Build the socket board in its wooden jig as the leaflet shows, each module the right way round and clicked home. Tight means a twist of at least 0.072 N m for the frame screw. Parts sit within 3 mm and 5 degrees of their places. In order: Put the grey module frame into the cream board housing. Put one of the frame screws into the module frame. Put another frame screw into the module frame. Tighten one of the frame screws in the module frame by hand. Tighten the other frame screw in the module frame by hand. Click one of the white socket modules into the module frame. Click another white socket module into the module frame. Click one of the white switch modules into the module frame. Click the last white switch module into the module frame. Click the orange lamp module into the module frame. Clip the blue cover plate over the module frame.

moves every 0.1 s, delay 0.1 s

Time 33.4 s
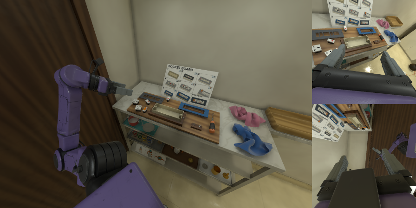C540 R599559282437545563441525423094e598532171 L465570360579549538552480417094e405615300 E550541

hold
B500500505
B501500516
B503500533
R499500502 L499500500 B504500550
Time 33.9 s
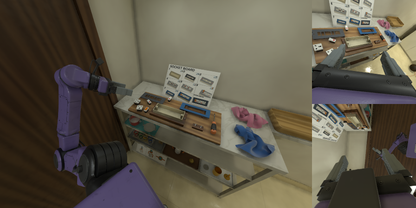C540 R599559282437545564441525424094e597532170 L465570360579549538552480417094e406615301 E550541

L498501501 B505500563
B506500572
B506500576
R499500500 B506500576
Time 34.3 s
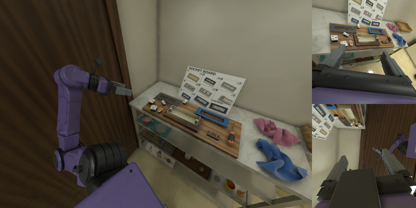C540 R599559282437545563441525423094e596532168 L465570360579549537552480417094e407615302 E550541

B505500571
B505500562
B504500550
B503500534
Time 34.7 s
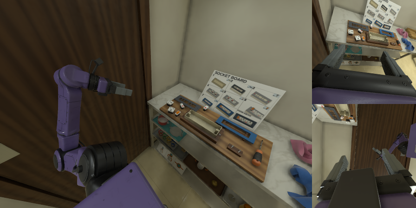C540 R599559282437545563441525423094e598532171 L465570360579549537552480417094e405616299 E550541

R501500498 B502500517
L502499499 B506500504
R502499497 B517500499
B531500499
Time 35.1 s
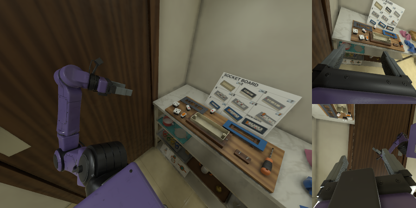C540 R599558282437545564441526424094e598532171 L465570360579549538552480417094e406616300 E550541

R505502503 B545500500
B556500500
B563500500
B566500500
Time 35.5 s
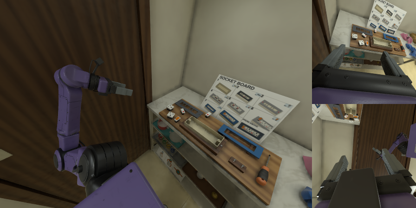C540 R599559281437545564441525424094e595532169 L465570360579549538552480417094e403616298 E550541

B566500500
B562500500
B553500500
B542500500
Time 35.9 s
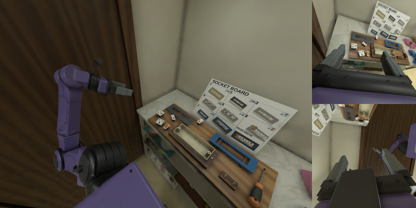C540 R599559281437545563441525423094e597532170 L465570360579549537552480417094e404615299 E550541

B528500500
B514500500
hold
hold
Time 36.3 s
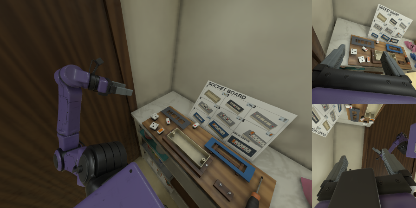C540 R599559281437545563441525423094e597532170 L465570360579549537552480417094e404615299 E550541

hold
hold
hold
E493504
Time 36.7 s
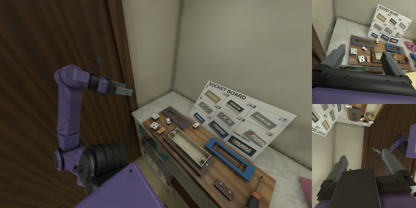C540 R599559281437545563441525423094e597532171 L465570360579549537552480417094e405615300 E550541

E471515
E439531
E411545
E400551
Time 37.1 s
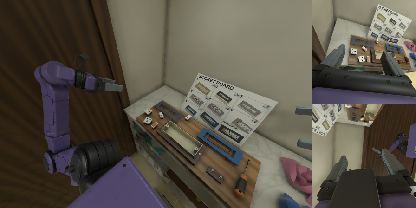C544 R591557295430545555451525416094e604531185 L448569355573549547562480424094e397614288 E543544

E413545
E442530
L499500499
R499500500
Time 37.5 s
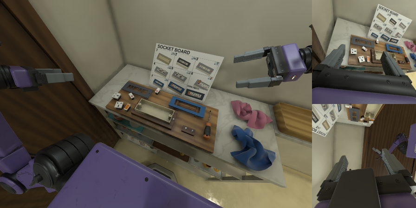C554 R563554325415545527483525405094e613527226 L408565333553549570584480450094e383610252 E523555

hold
hold
hold
hold
L504504504499500501464
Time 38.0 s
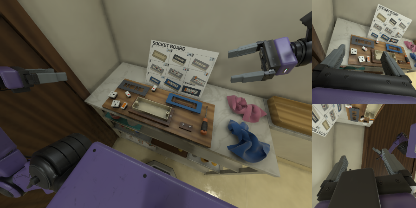C555 R562553326415545526484525405094e613527228 L406565332552549570585480451094e383610251 E522555

L509511510497500502500
L521527523494499506500
L533543536490499509500
R501500500 L544556547487499512500
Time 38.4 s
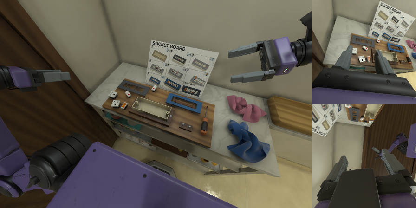C555 R562553326415545526484525405094e613527228 L411571337549554568586481453058e382610252 E522555

L550564553485499513500
L551567555485498514500
L552569555485498514500
L552569555485498514500
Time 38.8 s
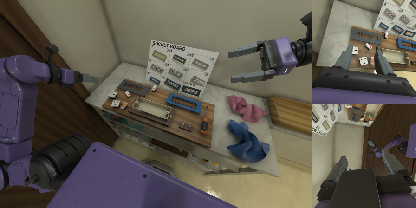C555 R562554326415545526484525405094e613527228 L426590353540571558589486457058e377602260 E522555

L552569556485499514500
L552569556484498515500
L551569556485498515500
L549567554485498515500
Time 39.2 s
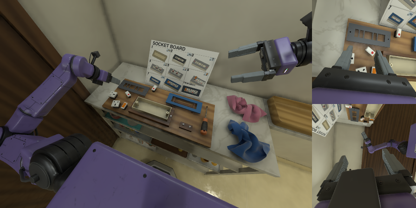C555 R562553326415545526484525405094e613527228 L443611370528585545591492459058e375583283 E522555

R500500500 L544562551487498514500
L535548540490498511500e549433571
L525533528494499507500
L516518516497499503500
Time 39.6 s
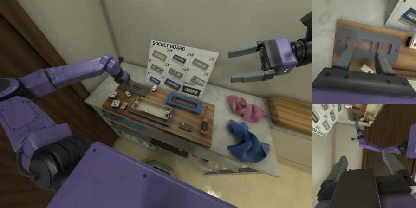C555 R562554326415545526484525405094e612527228 L454628383515593534592499461058e388560306 E522555

R499499499 L509508507499500501500
hold
L502500501
hold
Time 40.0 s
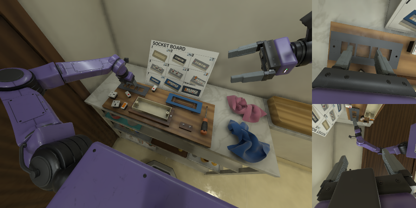C555 R562553326415545526484525405094e613527228 L457630385514593533592500461058e392558309 E522555

hold
L500503501
L499507501
L499516501
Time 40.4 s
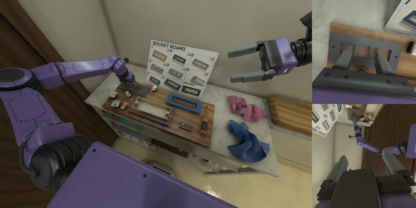C555 R562554326415545526484525405094e613527228 L457630386514593533592500461058e392558309 E522555

L499523500
L499523500
L500519500
L500511500
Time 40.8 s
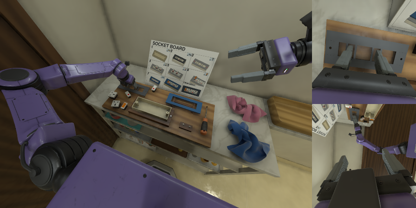C555 R562554326415545526484525405094e613527228 L457636386514593533592500461058e393559311 E522555

hold
hold
hold
L500500500500500500480
hold
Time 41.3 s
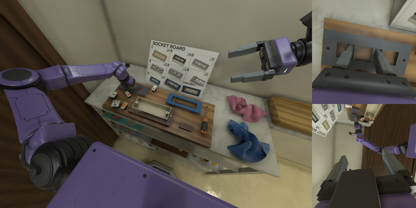C555 R562554326415545526484525405094e613527228 L457639386514593533592500461058e393560311 E522555

hold
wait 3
L500493500
L500483499
L504464495
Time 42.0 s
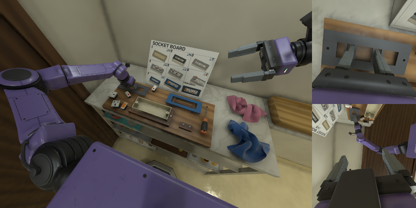C555 R562554326415545526484525405094e613527228 L457637386514593533592500461050e393560311 E522555

L509449487
L521447470
L533457453
L543473438
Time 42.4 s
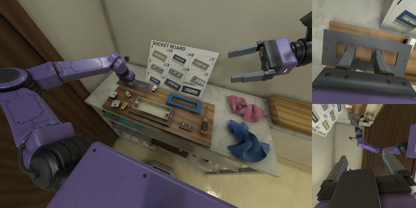C555 R562554326415545526484525405094e613527228 L460624381514593533592500461050e391558308 E522555

L549486430
L552495425
L553499424
L552502425
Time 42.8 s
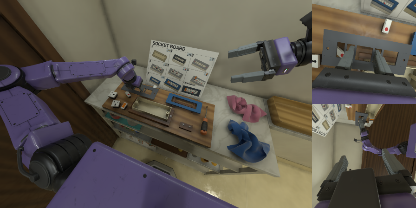C555 R562554326415545526484525405094e613527228 L474619361514593534592500462050e391555307 E522555

L549505429
L539512443
L527517460
L515517477
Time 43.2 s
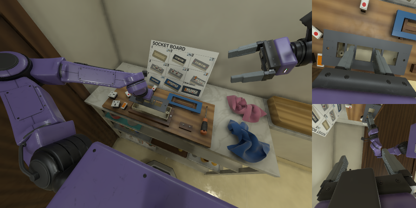C555 R562554326415545526484525405094e613527228 L488621341513593534592501462050e399548313 E522555

hold
L503505495
hold
L501500499
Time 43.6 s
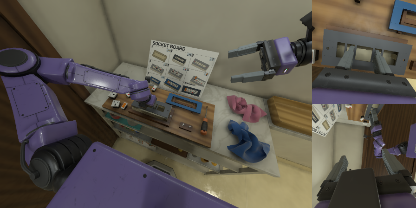C555 R562554326415545526484525405094e613527228 L491625337514593533592500461050e403547315 E522555

hold
hold
L500502500
L499504499
L500506499
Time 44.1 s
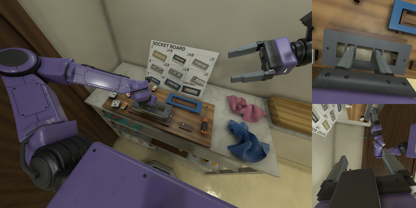C555 R562554326415545526484525405094e613527228 L491625336514593533592500461050e403547316 E522555

L500507499
L500507500
L499508500
L499508500
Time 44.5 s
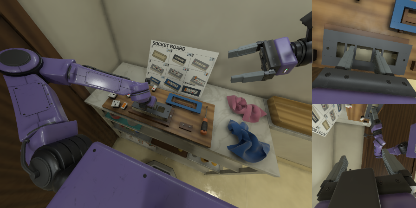C555 R562554326415545526484525405094e613527228 L491627336514593533592500461050e404548316 E522555

L499508500
L500507500
L500505500
L500500500
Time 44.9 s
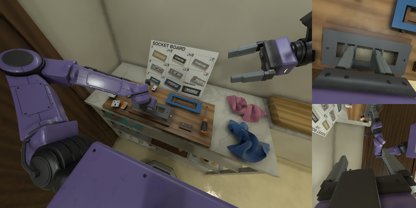C555 R562554326415545526484525405094e613527228 L491629337514593533592500461050e404548317 E522555

hold
hold
hold
hold
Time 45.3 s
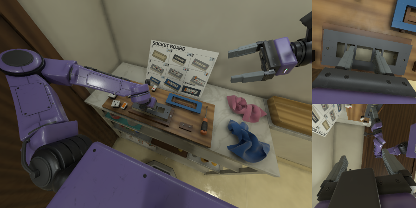C555 R562554326415545526484525405094e613527228 L491629336514593533592500461050e404548317 E522555

hold
L500500500500500500510
L500500500500500500507
hold
hold
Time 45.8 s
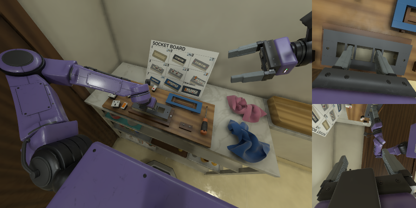C555 R562554326415545526484525405094e613527228 L491629336514593533592500461057e404548317 E522555

R503499499 L500496499
R508496497 L500490499
R519495492 L503479498500498500500
R533496486 L509469494498495499500
R539499483 L526466486494488498500
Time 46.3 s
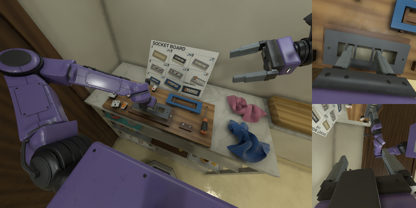C555 R564553326415545526484525405094e613527227 L491626336514593533592500462057e404548316 E522555

R536503485 L548472474488478497500
R525505490 L569482462482469498500
R515505495 L584492453479462498500
L590503448478458499463
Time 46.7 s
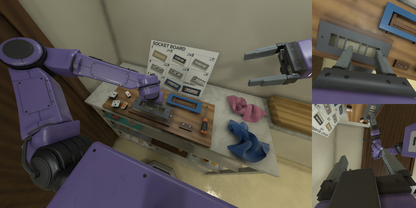C555 R575553321415545527484526405094e616530223 L504617329509596525599495484057e423540322 E522555

L591515446478457501500
L579526452481462501500
L560535463486472502500
L537534477491482501500
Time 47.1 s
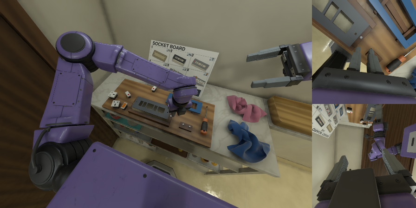C555 R576554321415545526484525405094e616531222 L527620315502600508597497523020e447542326 E522555

L519524488
hold
L502505499
hold
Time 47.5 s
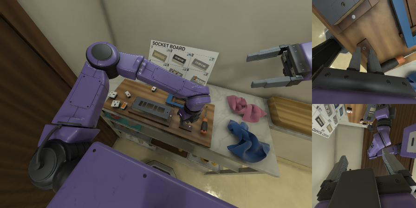C555 R576554320415545526484525405094e616531222 L537628309500600500592500538020e459549327 E522555

hold
R500500500
hold
hold
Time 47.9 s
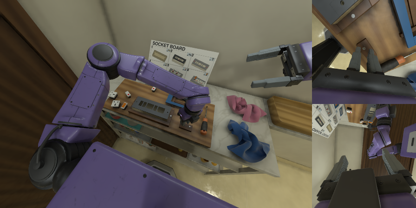C555 R576554321415545526484525405094e616531222 L537628309500600500592500538020e458549327 E522555

L500502500
L500505500
L500512501
L500517501
L500518501
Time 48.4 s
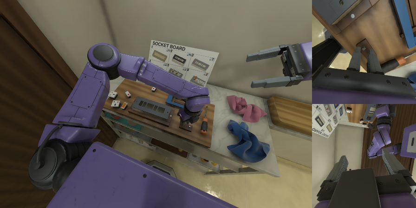C555 R576554321415545526484525405094e616531222 L537630309500600500592500538020e459550327 E522555

L499514500
L500508500
hold
hold
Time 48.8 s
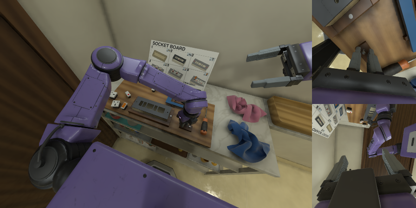C555 R576554320415545526484525405094e616531222 L537634310500600500592500538020e460552328 E522555

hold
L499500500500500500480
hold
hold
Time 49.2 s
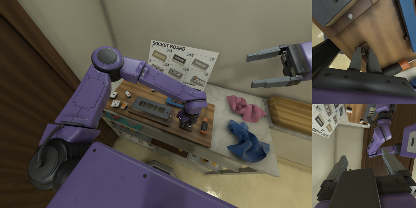C555 R576554321415545526484525405094e616531222 L537635310500600500592500538008e460553328 E522555

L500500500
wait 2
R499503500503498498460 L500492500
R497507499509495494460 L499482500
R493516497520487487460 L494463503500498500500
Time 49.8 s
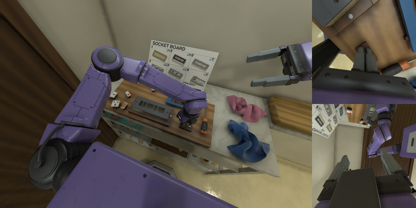C555 R575554321415546526486528405055e616531222 L537633310500600500592500538008e459552328 E522555

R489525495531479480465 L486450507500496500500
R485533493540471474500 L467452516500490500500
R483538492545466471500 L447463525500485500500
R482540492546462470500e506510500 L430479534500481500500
